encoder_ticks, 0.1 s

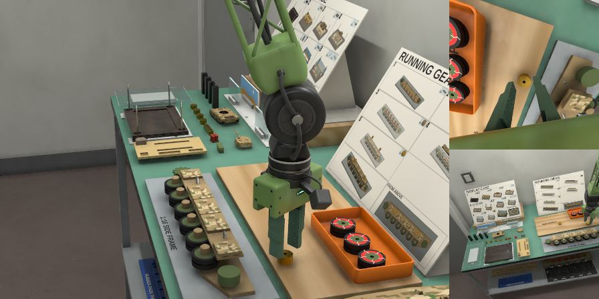R joints 13 65 94 0 21 -132, 890 -196 34, 0 0 -100, -87 -49 0, 34. Torso joints 858. Base. Camera 559 -1020 580, 25 89 -39, 96 -27 0
2199,2787,3118,2044,2287,546,34,858,0,0,2048

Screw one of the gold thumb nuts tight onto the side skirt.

2199,2795,3115,2044,2282,546,32,858,0,0,2048
